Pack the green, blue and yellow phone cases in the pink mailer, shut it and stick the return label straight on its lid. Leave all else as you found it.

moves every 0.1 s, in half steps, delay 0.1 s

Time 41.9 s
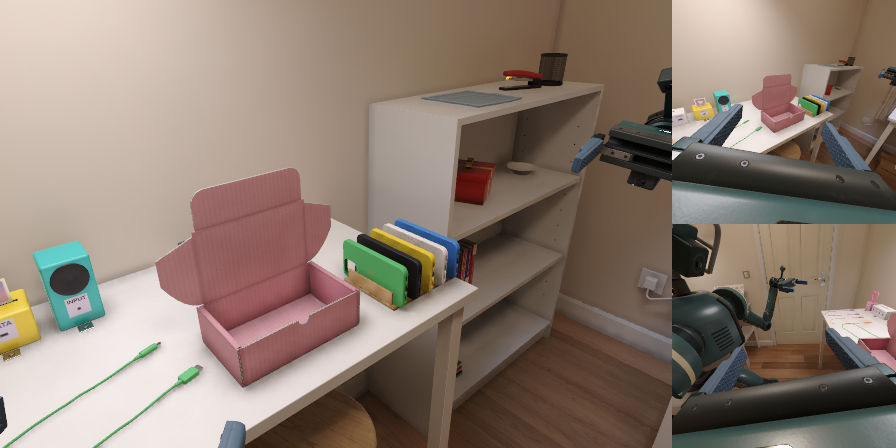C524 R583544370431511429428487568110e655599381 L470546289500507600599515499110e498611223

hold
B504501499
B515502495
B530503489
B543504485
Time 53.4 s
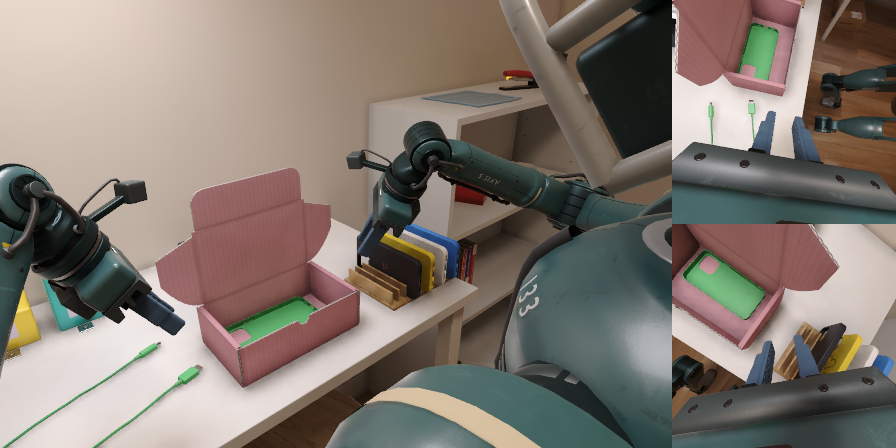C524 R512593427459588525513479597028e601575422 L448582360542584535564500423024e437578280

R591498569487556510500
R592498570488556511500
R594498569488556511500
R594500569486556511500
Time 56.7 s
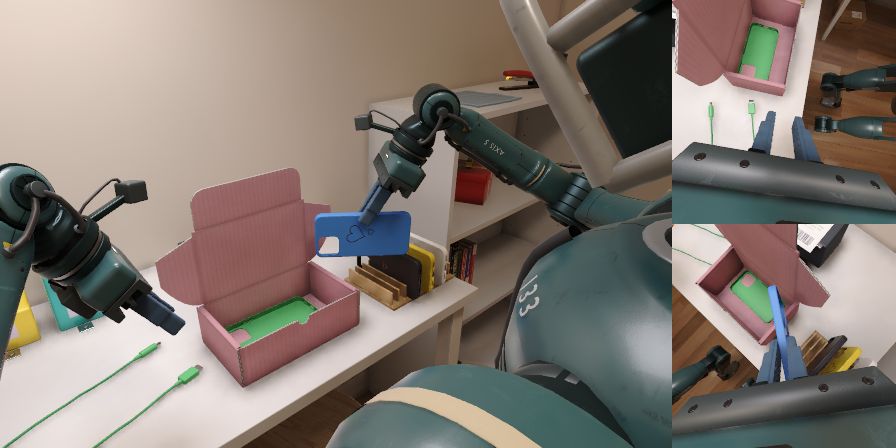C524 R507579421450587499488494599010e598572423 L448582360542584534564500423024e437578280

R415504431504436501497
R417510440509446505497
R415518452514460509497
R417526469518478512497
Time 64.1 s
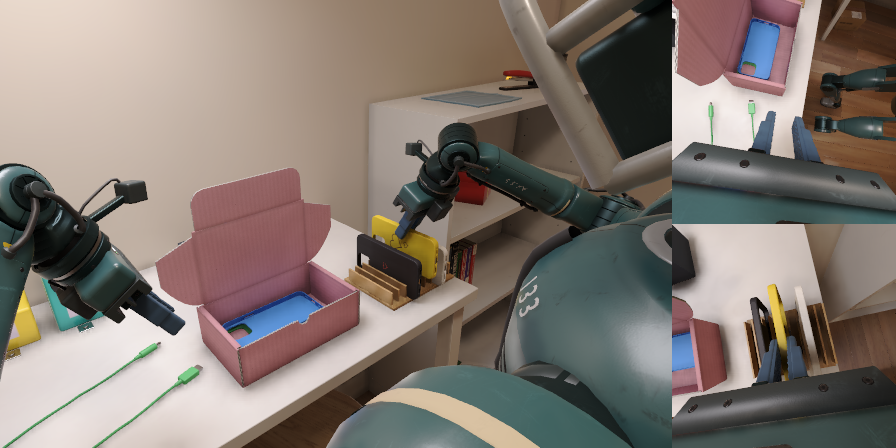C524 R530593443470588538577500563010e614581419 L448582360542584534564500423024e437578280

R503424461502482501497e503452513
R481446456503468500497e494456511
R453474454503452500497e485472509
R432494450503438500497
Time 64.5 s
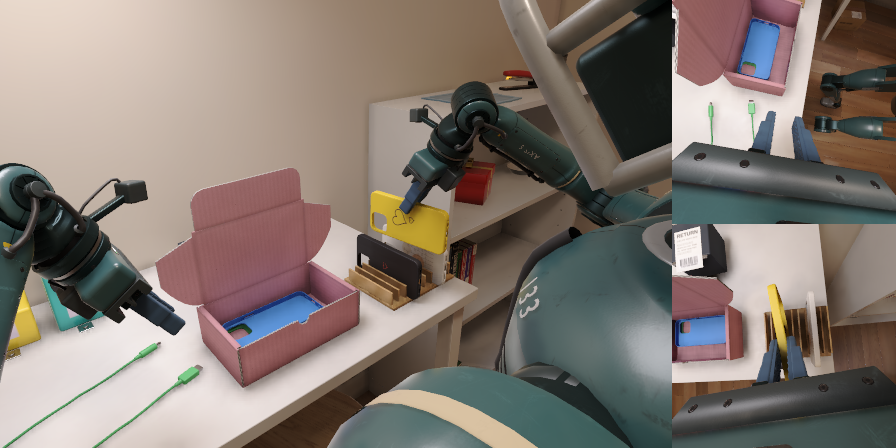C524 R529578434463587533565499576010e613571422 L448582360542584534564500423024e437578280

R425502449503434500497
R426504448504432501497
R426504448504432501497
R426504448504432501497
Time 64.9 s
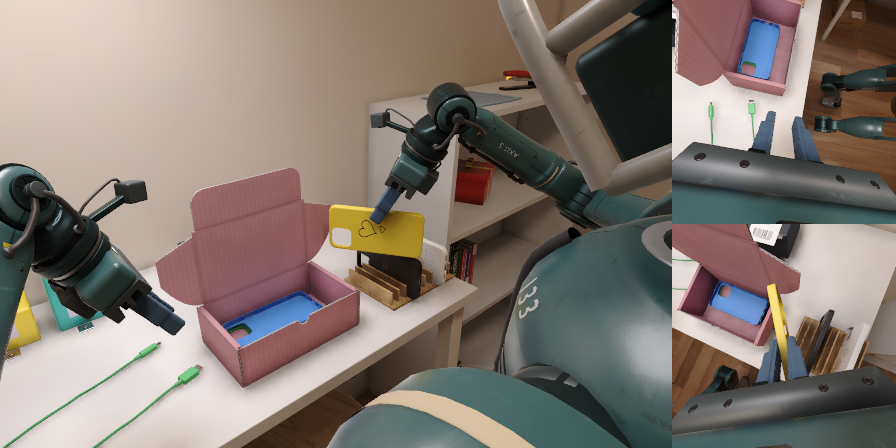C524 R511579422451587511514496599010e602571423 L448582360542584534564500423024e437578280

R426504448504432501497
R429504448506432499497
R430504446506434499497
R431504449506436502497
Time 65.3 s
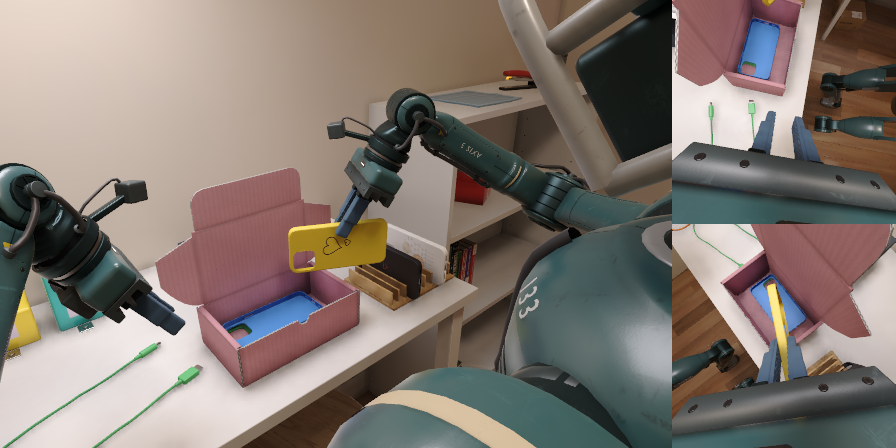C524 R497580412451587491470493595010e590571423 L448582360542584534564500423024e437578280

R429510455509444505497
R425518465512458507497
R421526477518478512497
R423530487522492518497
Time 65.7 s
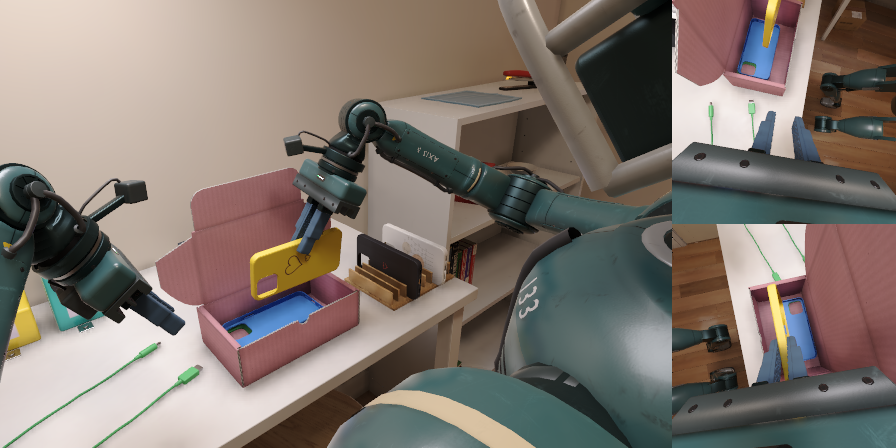C524 R481583403454587480438485577010e574571419 L448582360542584534564500423024e437578280

R454520493514500514497
R484508497505502507497
R500500503502502501497
R502500501500500500497
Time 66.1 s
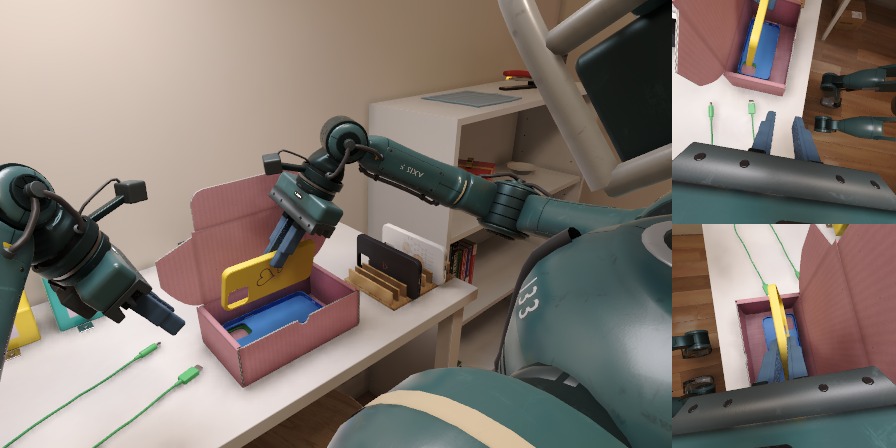C524 R473587401448584487438474574010e569572417 L448582360542584534564500423024e437578280

R502500501500500500497
R500504503502500501497
R494526511509502508497
R489550520519502515497
R487560523523500519497
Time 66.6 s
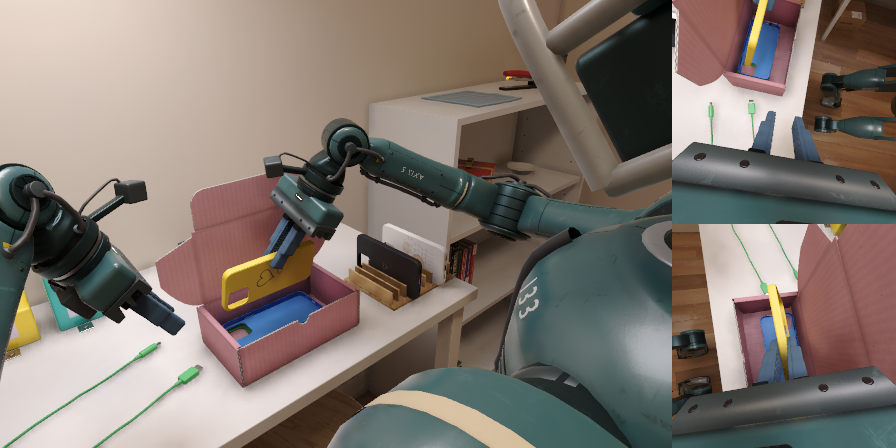C524 R472589402446584489439470574010e570574417 L448582360542584535564500423024e437578280

R488554521522500518503
R494532511512500510500
R499512502505500504508
R504508495503502497500
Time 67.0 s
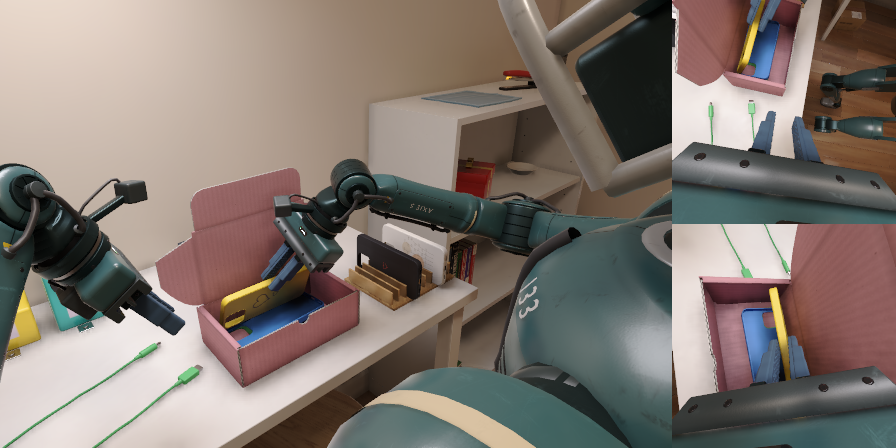C524 R470600406437578501444453568013e575581417 L448582360542584534564500423024e437578280

R506514492503504493506
R510518488504506488500
R513520484503508484504
R514524483502508481500
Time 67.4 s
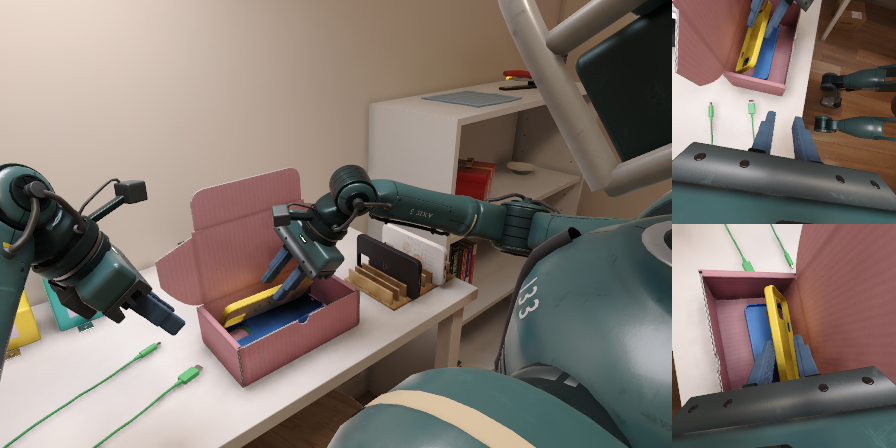C524 R472603404442581505443455569031e574580416 L448582360542584534564500423024e437578280

R515528481501508477503
R514530483500508474500
R510528485499508476500
R505518491500504484500
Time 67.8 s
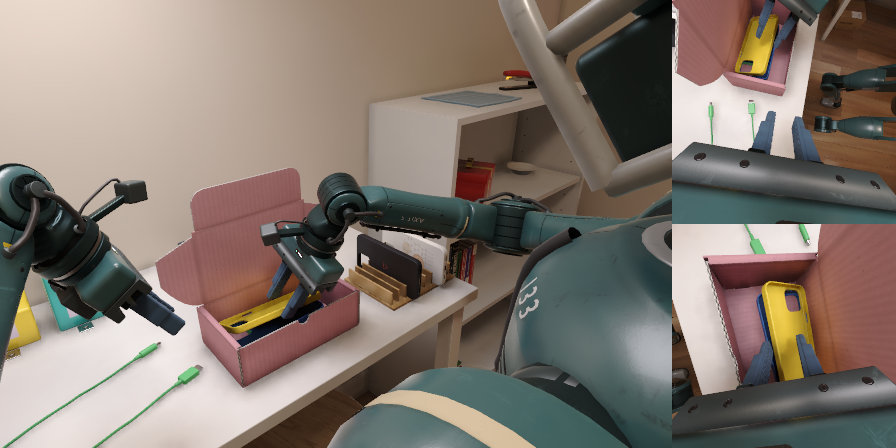C524 R474608401455589509441463572034e570579415 L448582360542584534564500423024e437578280

hold
R502500501
hold
R500494500500500500504
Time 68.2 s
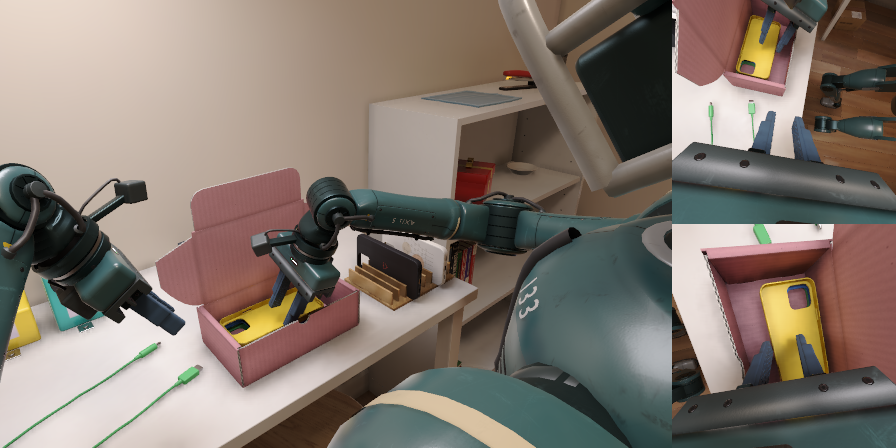C524 R475610400461592509440467573034e567578414 L448582360542584534564500423024e437578280

R506462499
R512426502497500500505
R520412511495502503500e508468512
R527422524489506507500e520480514
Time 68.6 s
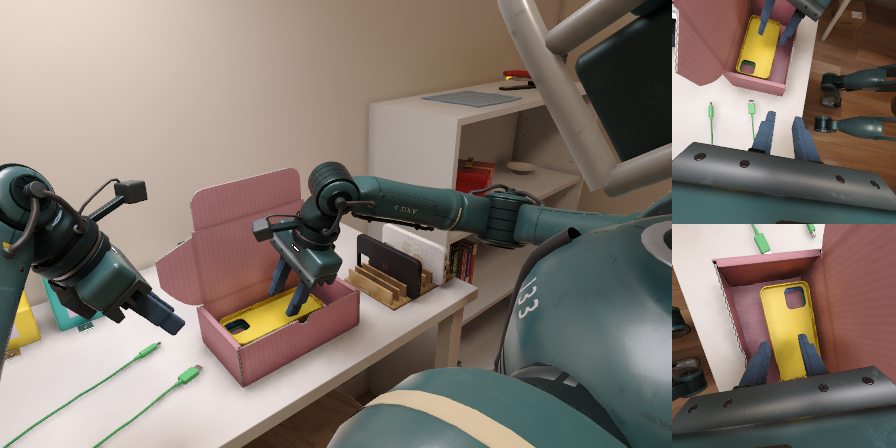C524 R476602400461592509440468573039e567575415 L448582360542584534564500423024e437578280

R537436543480510512500
R544446557472514516500 L502502501
R549452566466516519500 L508506506
R550454569465516521500 L516514513e500500500
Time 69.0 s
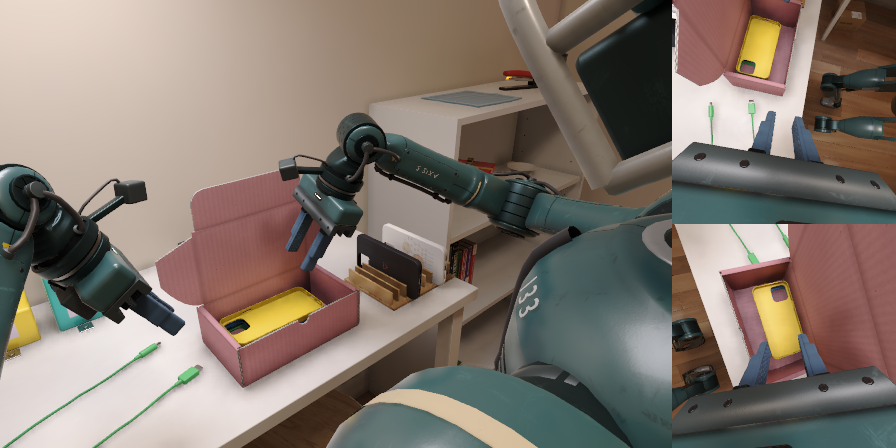C524 R485586410452588497450476583039e580573420 L448582360542584535564500423024e437578280

R551454570467518522500 L526522521499500502500e501502506
R548454570468518520500 L534528528
R539460573470514517500 L538532533497500503500
R524464579475512515509 L538534533497500503497
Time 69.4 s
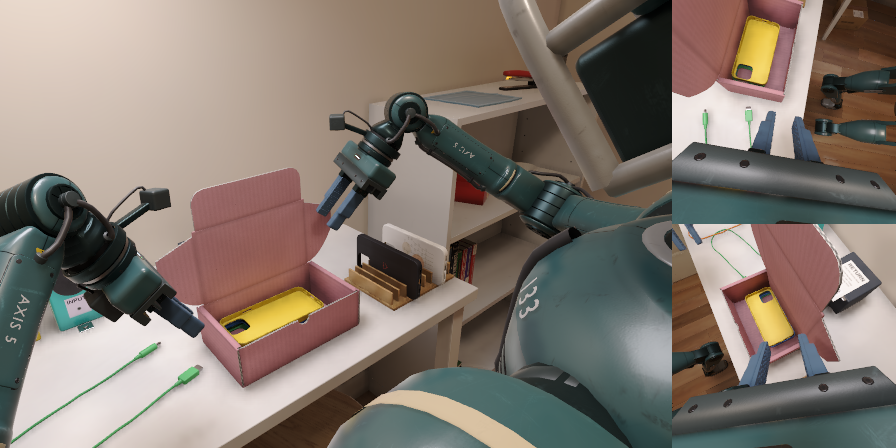C524 R496576426438576483464491593039e593575422 L454587365541585534564500423024e438580283

R503476582481508510500 L539534532
R482486586491504505511 L539534532499500502500
R464494589497502503500 L538534533497500503500
R459500585 L534530531
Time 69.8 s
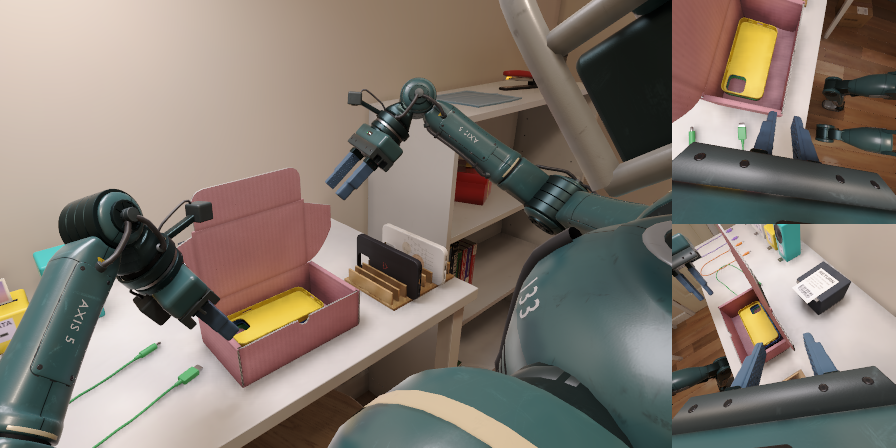C524 R496571441432570478469500595056e590572422 L462593371540586533564500423021e440582287

R471502554 L522518518
L509506505
hold
hold
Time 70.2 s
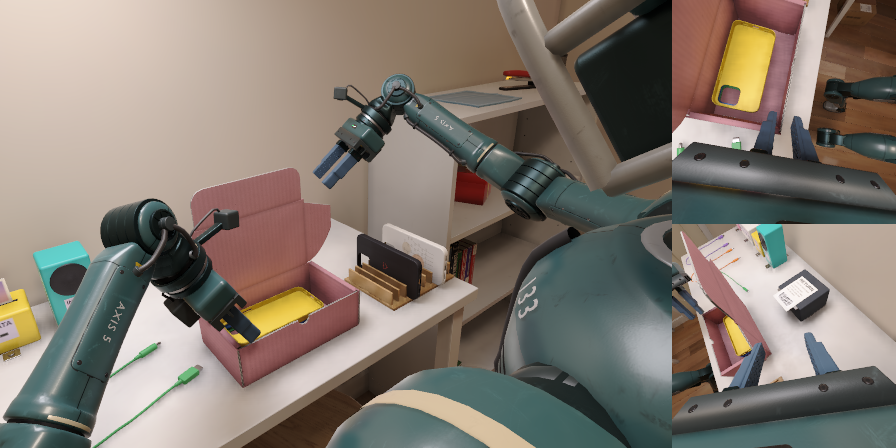C524 R491571453431569478469500595056e580566422 L467598375539587532564500423021e441584291

R493524499 L509522508500500500497
R487546497 L519544515500500500493
R485556496 L520548516
R485554496 L517540514500500500492
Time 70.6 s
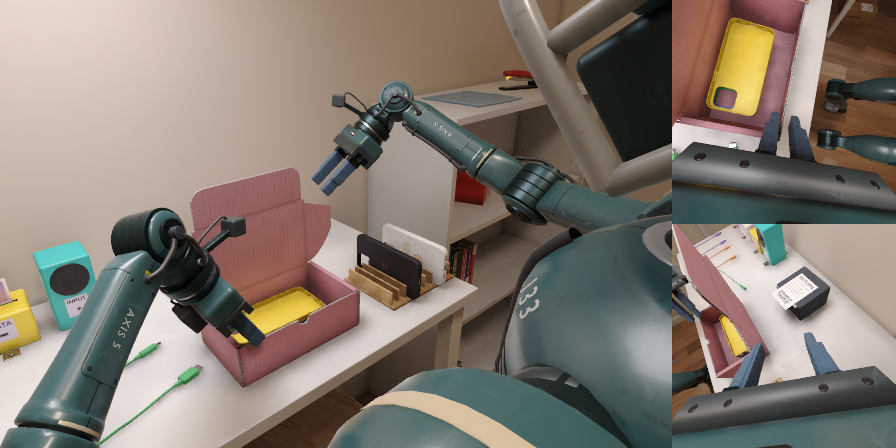C524 R489576453431569478470500595056e581568421 L469602377539587532564500423014e442586291

R491550492 L511524506
R497544487 L503508503500500500494
R513526474
R529510462
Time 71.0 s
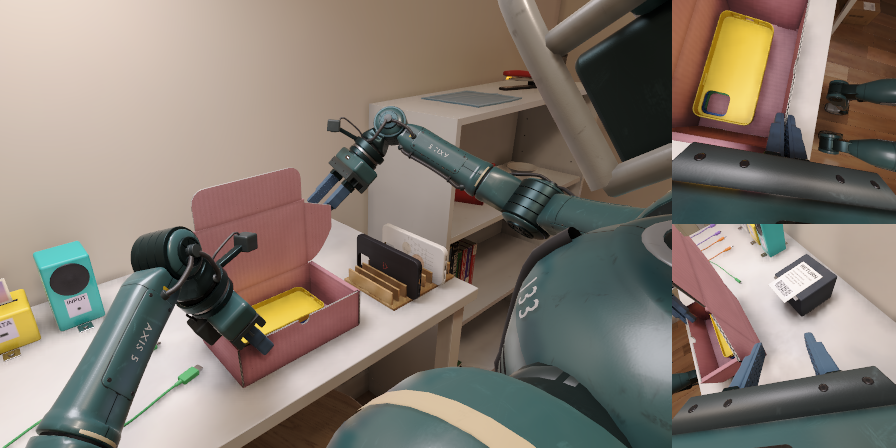C524 R488588450431570478469499595056e584576420 L471608379539586532564500423003e443589292

R529502452498494499500
R521502445498484499500
R503502443500472500500
R486500445500466500500
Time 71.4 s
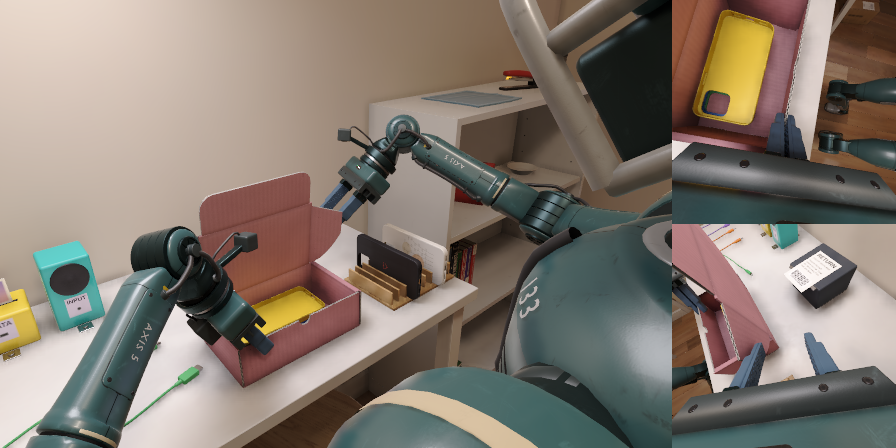C524 R493588442433570475465500594055e590579421 L471608379539586532563500423002e443589292

R467498445502464501500
R458496453505466504486
R456496462503472505500
R457498470500480503475
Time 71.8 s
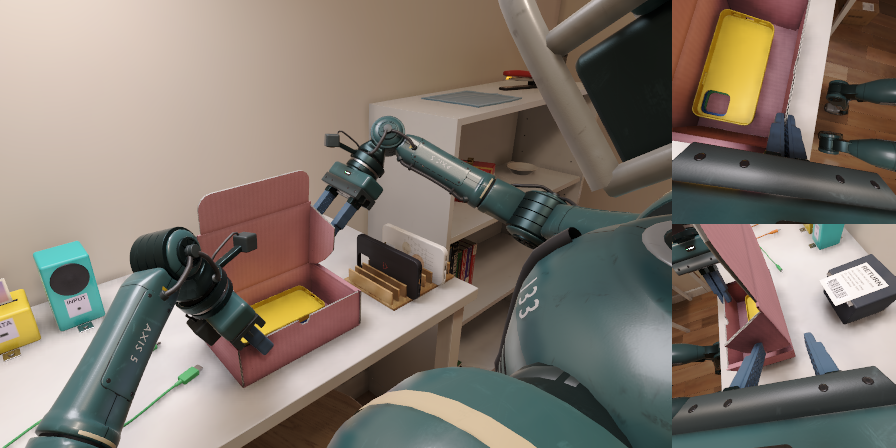C524 R487588430441570459440497580047e579578419 L471608379539586532564500423002e443589292

R462500480500486500500 L503502500
R472500487500490500480
R481500495500494500500
R490500497500496500488
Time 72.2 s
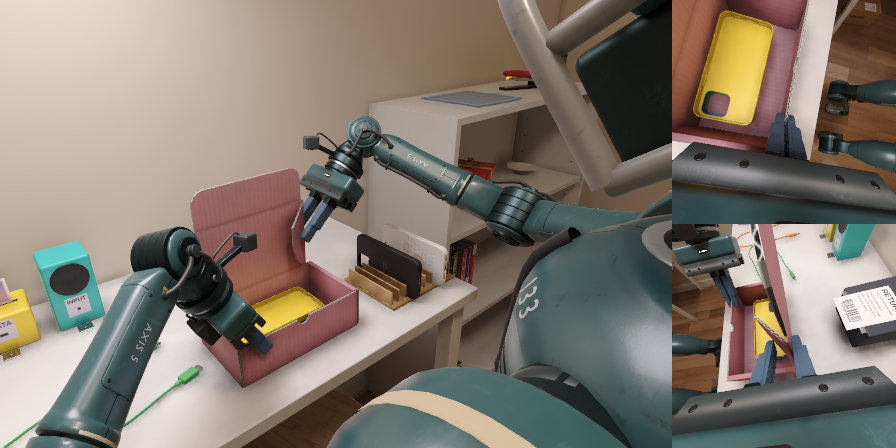C524 R481588426445570454433497574018e573575417 L471608379538587532564500424002e443589292

hold
R498502499500498500500
hold
hold
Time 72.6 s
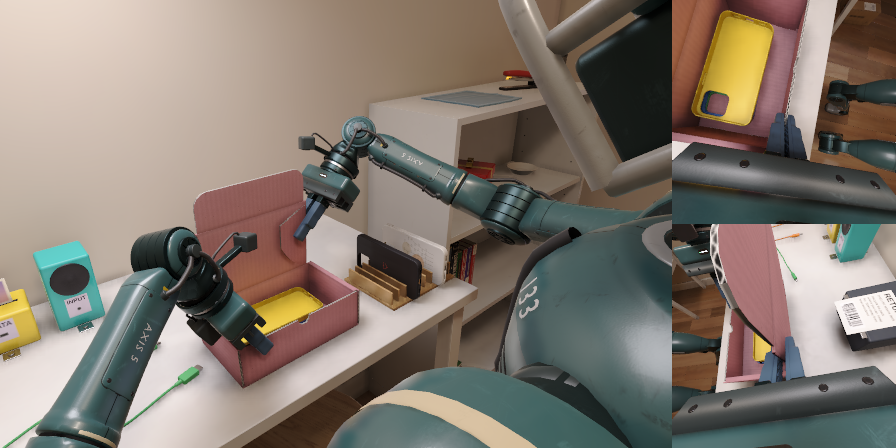C524 R479588426446570453431497573006e571574417 L471608379538587532564500423002e443589292

hold
L500500500500500500500
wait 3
L500500500500500500510
L500500500500500500508
hold
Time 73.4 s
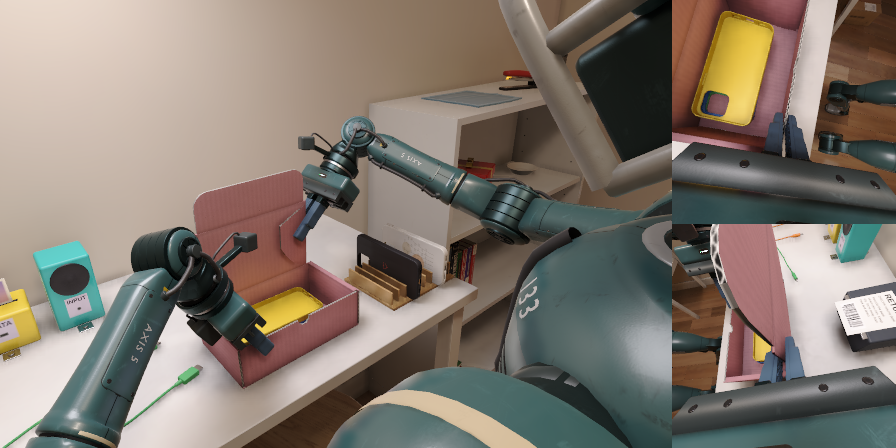C524 R479588426446570452431497572006e571574417 L471608379538586532565500424010e443589292

hold
L498496499500502500506
L495484496
L486466491
L475444490500496500500
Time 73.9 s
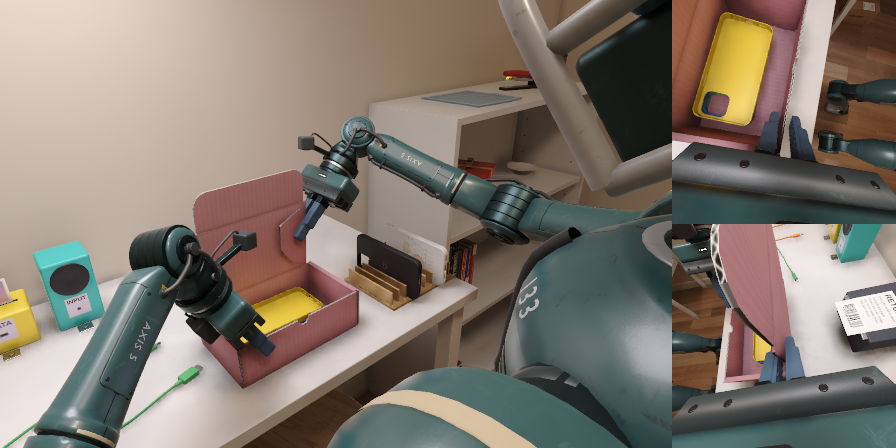C524 R479588426446570452431497572006e571574417 L470606378539587532564500423016e443588292

L460430496501490498495
L444424509505482497500
L433426523507476495493
L426426530508470494500
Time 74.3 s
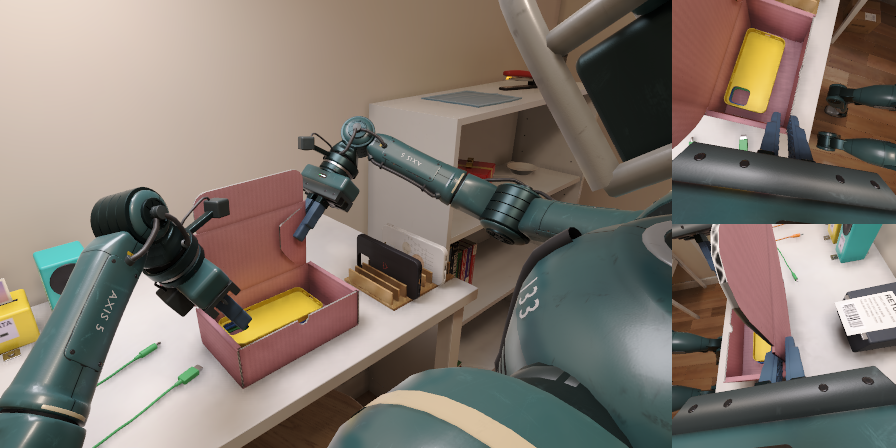C524 R479588426446570452431497572006e571574417 L460590378537585538571501430008e440579292

L427426533508468494500
L427426533508468494500
L424434536508472496492
L422452542507476498500
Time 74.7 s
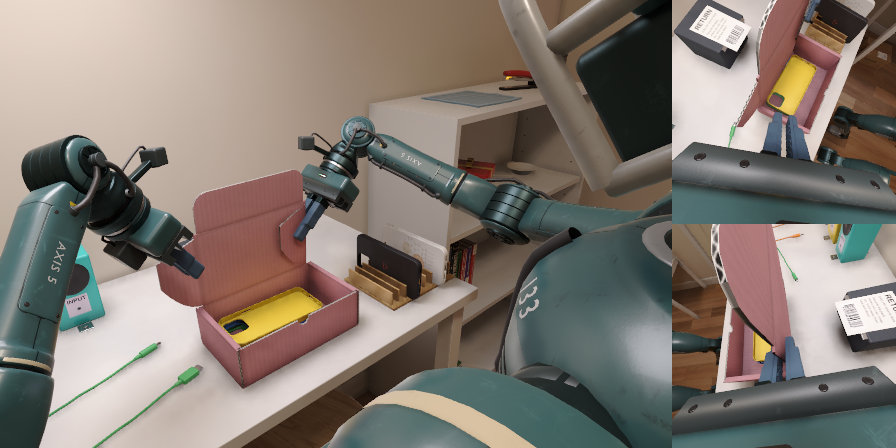C524 R479588426446570452431497572006e571574417 L446576384532581549584500446008e439573295

L427480549504482498500
L439514553
L458544548
L482564535
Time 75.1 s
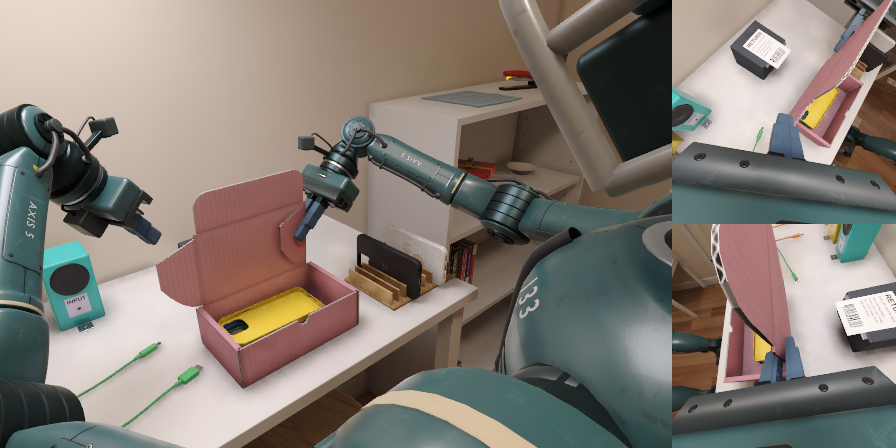C524 R479588426446570452431497572006e571574417 L430572396527579555590499457000e442565306

L500562518
L505536507
L502510501
hold
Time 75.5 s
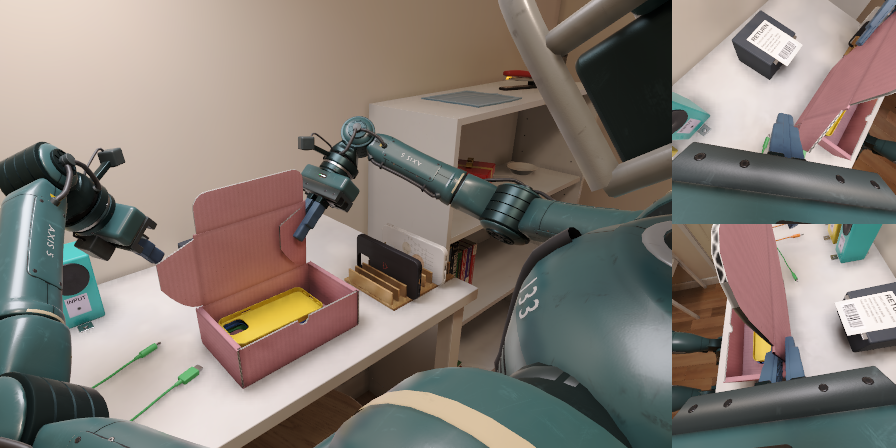C524 R479588426446570452431497572006e571574417 L429581399527579555590500457000e442569306

hold
L515502479
L533502457
L539502449
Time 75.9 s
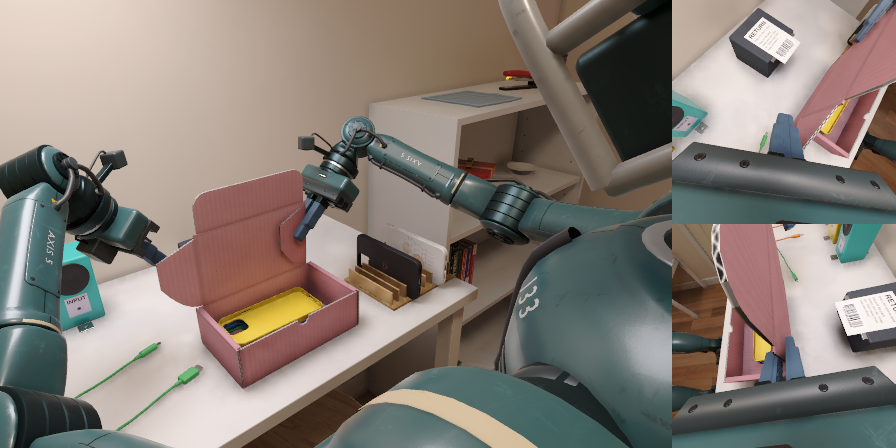C524 R479588426446570452431497572006e571574417 L431582396526579555590500457000e442570304

L544502456
L552504468e498530465
R500502500 L558504480
R501502498502502501500 L561504498501502498500
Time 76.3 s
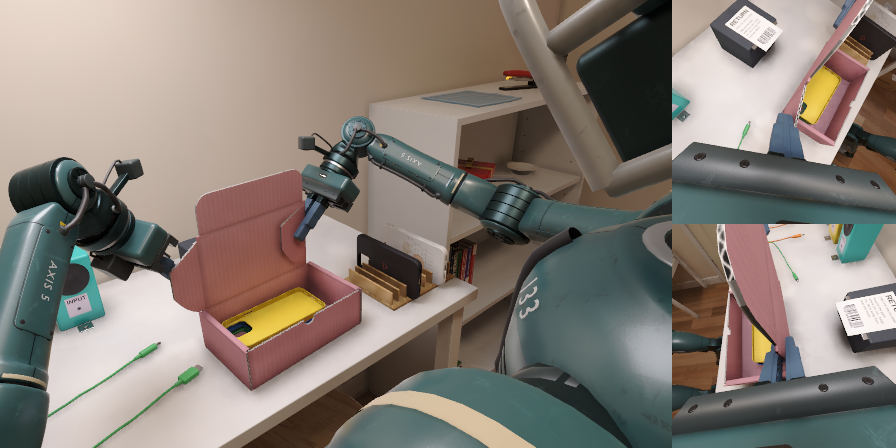C524 R480588426447570452431497572006e571574417 L441582387525579556591501458000e439576293

R501502496506502505500 L558504511503506500500
R503504490514502511500 L542508506506512505500
R508504484523502519500 L525510495511518512500
R511508480529502524500 L517514485514522514500
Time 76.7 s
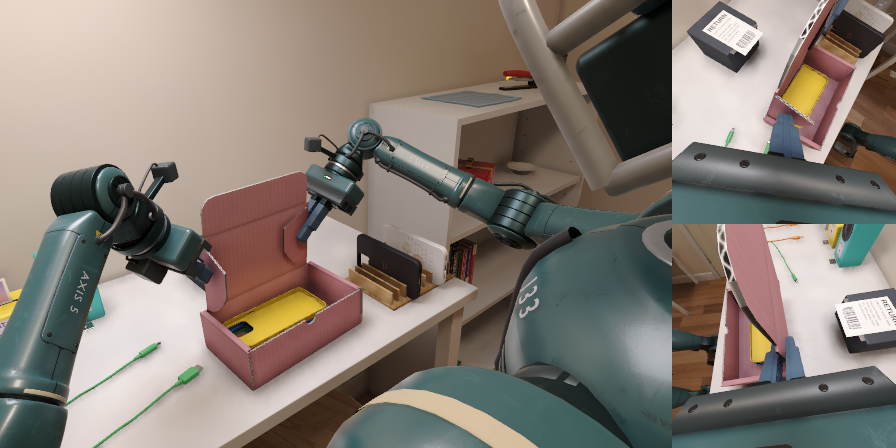C524 R481588424441569459431483571006e578579418 L451584387526577558587507451000e440580291

R510510478531502525500 L515518484516524515500
R510512478531502525500 L515522481514524514500
R510514478531502525500 L512524482513522516500
R509516479531502525500 L511526483513520516500
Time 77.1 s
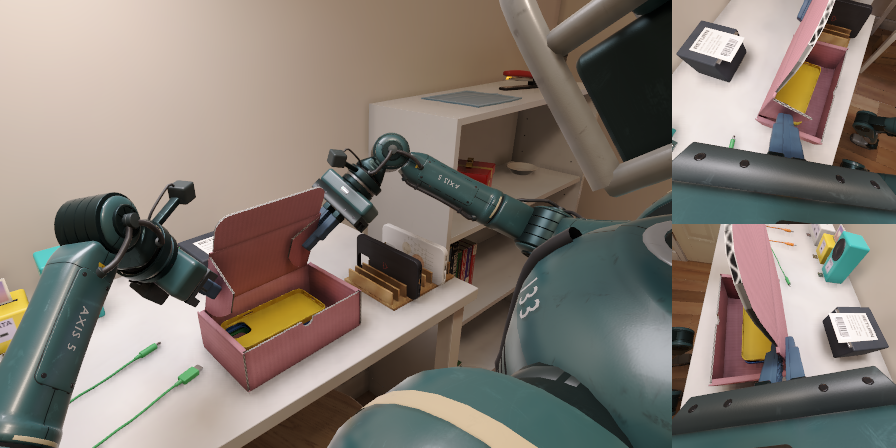C524 R483590420429565473437458566006e587585418 L454587383527575561577521440000e440583286

R509518479531500525500 L511526483513520516500
R509520479531500525500 L508526484512520517500
R508518481529500524500 L504522485510518516510
R504514485521498515500 L493500484507512511500
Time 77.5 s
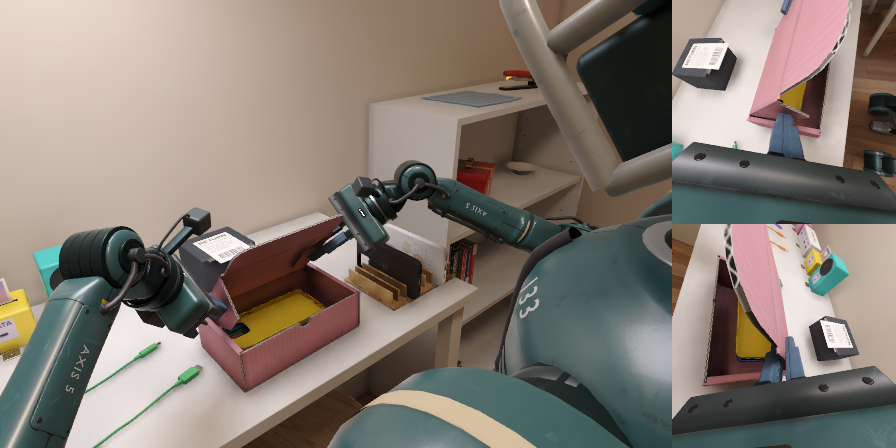C524 R486593416417554487448433553006e599592416 L456593380527573563564536432000e440587278

R500508490509498505500 L483472483502506504522
L487436500500502503500
R500504497500500500500 L499412520499502502517
R500504500 L510404532497500500500
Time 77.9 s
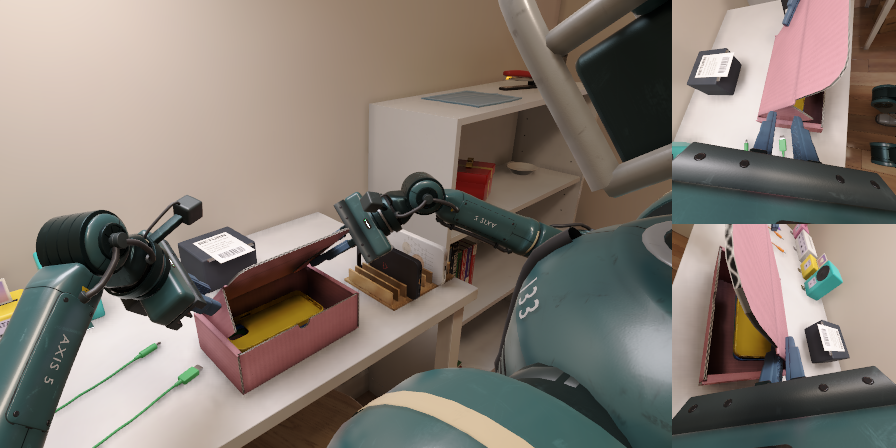C524 R486594415414550491452427548006e603595415 L454584378527572564559540430026e439584277

L518412535494498501515
L530432540487496503500
L540452546480496502514
L552476550472494503500
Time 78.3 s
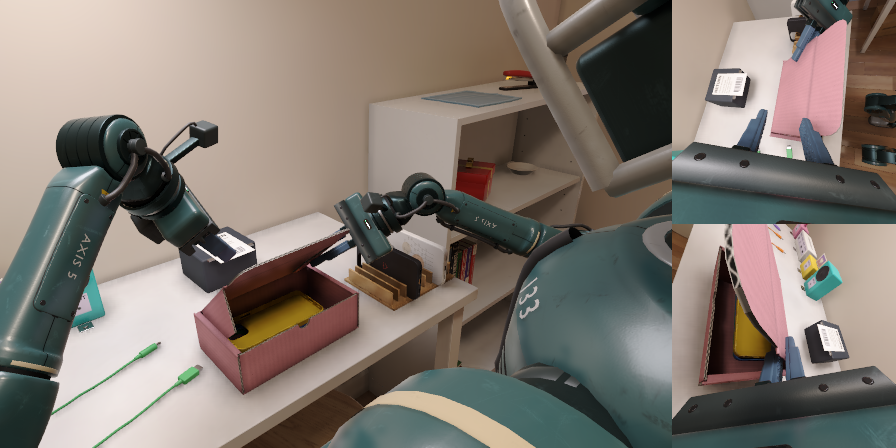C524 R486594415414550491452426548006e603595415 L459566386525577559560536428050e438573293

L561496552467492506513
L568508553462492508500
L566512549464492507500
L540508530476494504500
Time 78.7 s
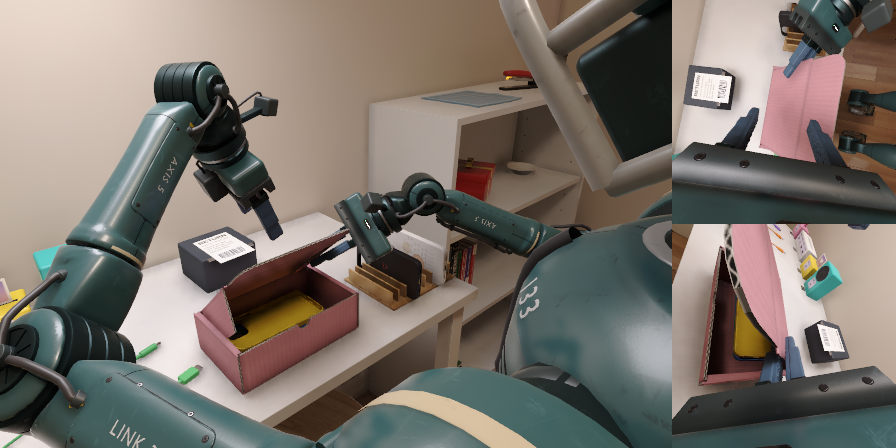C524 R486594415414550491452427548006e603595415 L473566398519590538562519424068e446560314

L514502511
hold
hold
L514514486
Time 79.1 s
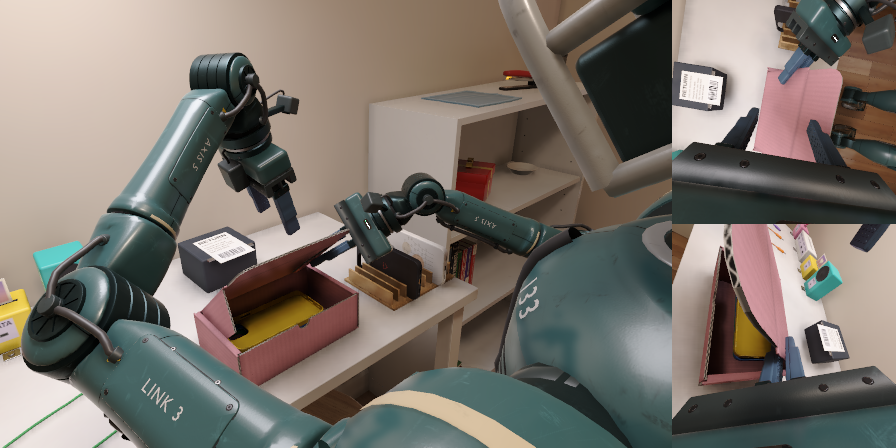C524 R486594415414550490452427548006e603595415 L476566400518593532564514424068e451556322

R500504500502500501500 L527530473502500501500
R501506498503500503500 L528542472503500503500
R501506498505500504500 L522548476503500503500
R501506498506500505500 L514554483503498503500
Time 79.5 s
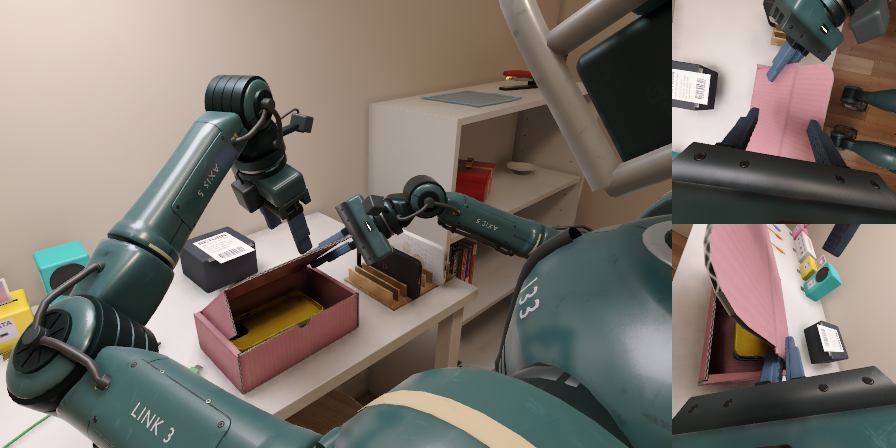C524 R486594414413549491453425546006e604595414 L481573395516593534564516425068e449561319

R501502498506500505500 L506560492503498503497
R503500497505500507500 L495562503503498503500
R502498494506500508500 L487560516505498504489
R503500493506498508500 L489550527
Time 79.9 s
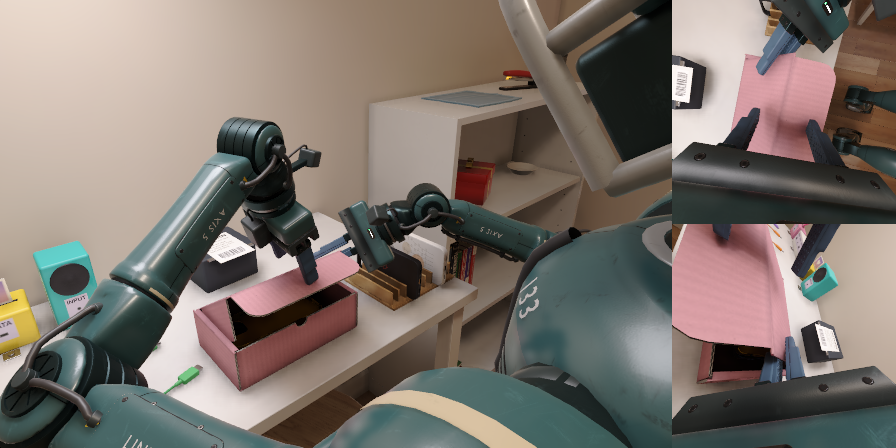C524 R487596415411546495457420542006e606597413 L482584394515592536564518426061e447568314

R502500491505498507500 L491536534503500505500
L496520527
R500498490
hold
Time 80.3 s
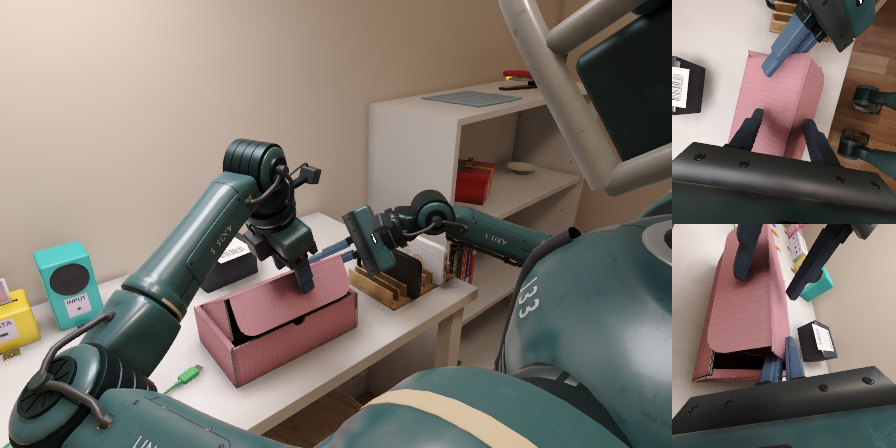C524 R487596415410543498460417539006e608598412 L481590398513592536564520426057e448571315

hold
R499498492499496502500 L496504512500506497497
R499500492500496503500 L493508515498512496500
R502504491508496506500 L497514510507508503500
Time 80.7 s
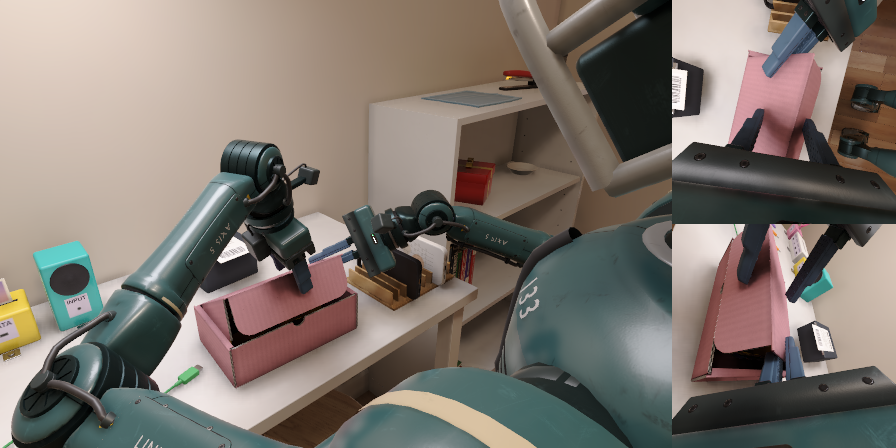C524 R487596414409542497460417539006e608598412 L481591399515593534562518423055e448571316

R504510488516498513500 L502522504517502511500
R503512487519498515500 L504526498521500515500
R502512488517498514500 L504524498520500514513
R502508491511498509500 L505518494507500503500
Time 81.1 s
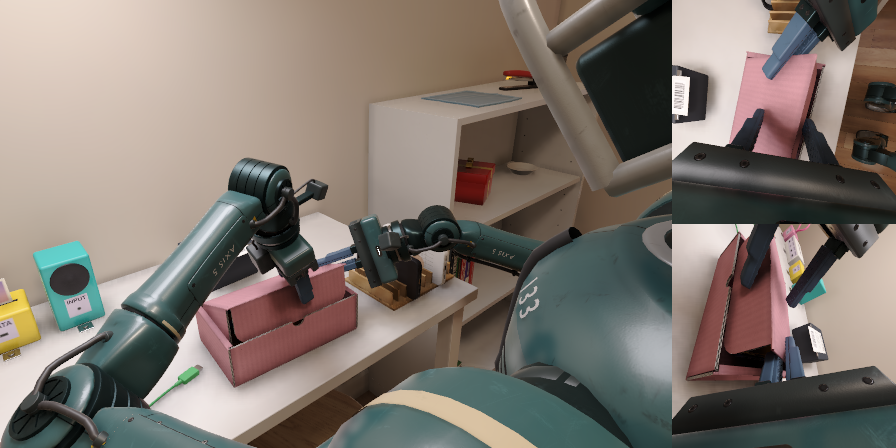C524 R488598413406534502468410529006e611601410 L481595399509590543558531424054e447574313

R501502493505496504509 L506512492495500496500
R501502498500498500500 L505504494494500495500
hold
hold
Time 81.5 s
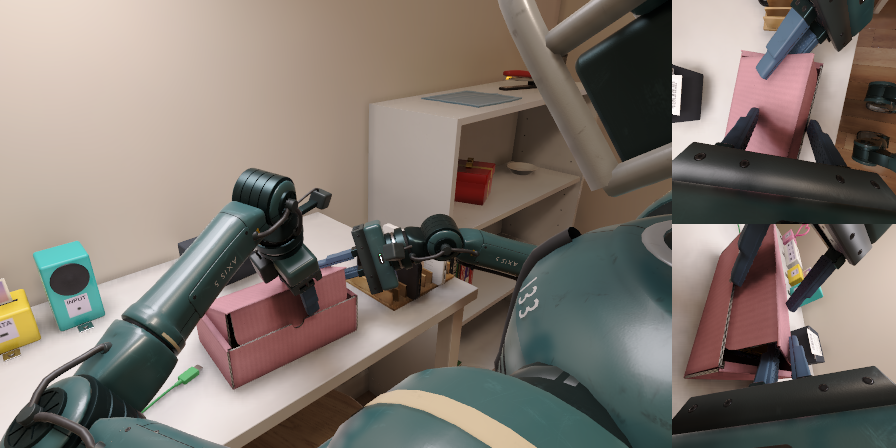C524 R488599412405531502470408526015e613602409 L482597397510590543558529424068e447576311

R504496501
R528490500
R555482499 L501502498500500500507
R565476499498500499500 L504504495497500497500
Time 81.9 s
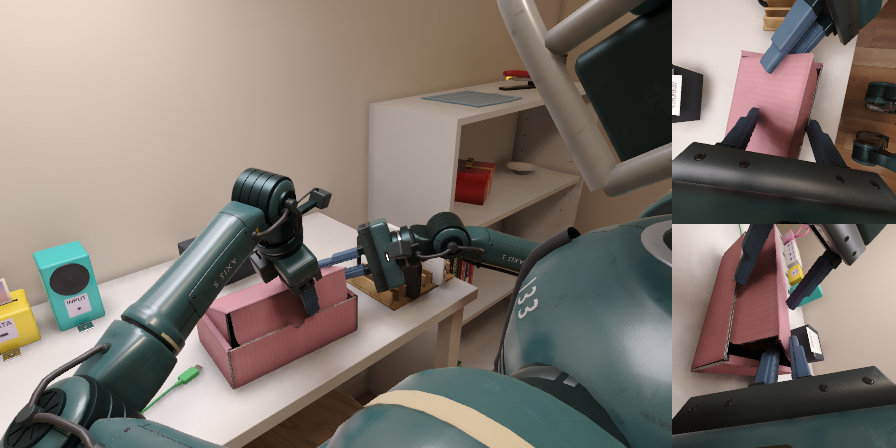C524 R492598412405531502470408526015e615601409 L482597397511590543558529424068e447576311

R560474500497500495500 L506510492495500496512
R542466503489504486500 L506518492
R522458508479508478500 L508528491
R496460517470510470500 L508536491
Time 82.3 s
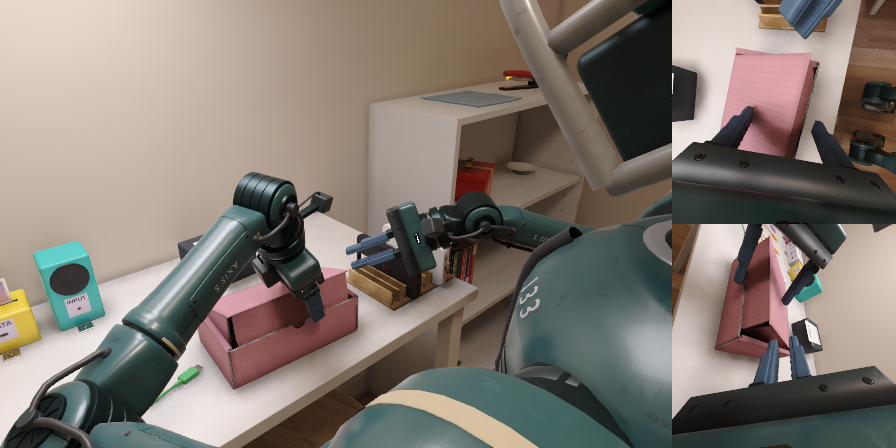C524 R504590413409541502462414534015e625592411 L484600396511590542559528424082e446578310

R481466523467510465500 L505534494
R485480516478506477500 L503522497500500500500
R493492505
hold
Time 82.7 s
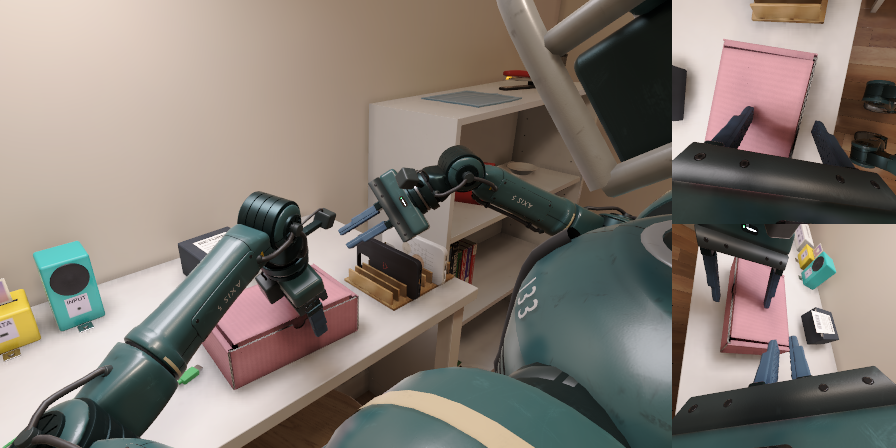C524 R501585416417555498451428549015e615588417 L484604395511590542558528424082e446580309

hold
R458506517504506498505 L498470499
R415512534508512496509 L491440498498500499489
R398512540511514496500 L474438497501502496500
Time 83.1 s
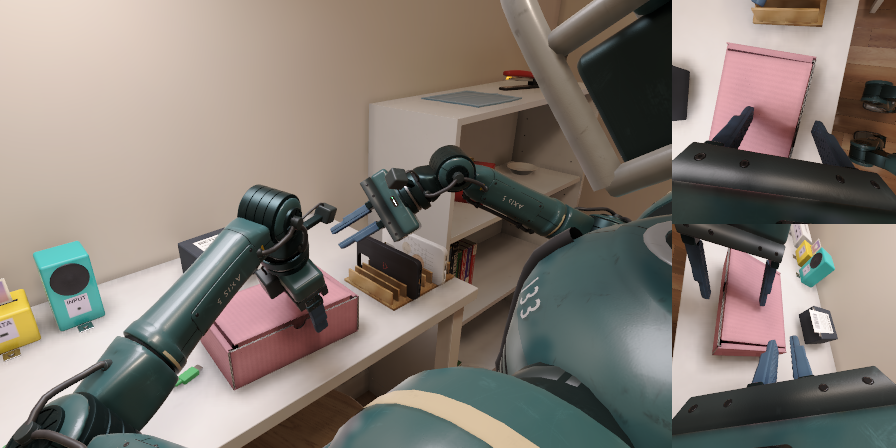C524 R492586420417556503452427549024e605589418 L484597395511590542559528424076e446576310

R399512542511512496505 L459456493501504493480
R400514540510512498500 L448470491500504490500
R403518540508512496500 L442476492502504488481
R410522538507512498500 L439480489503502490500
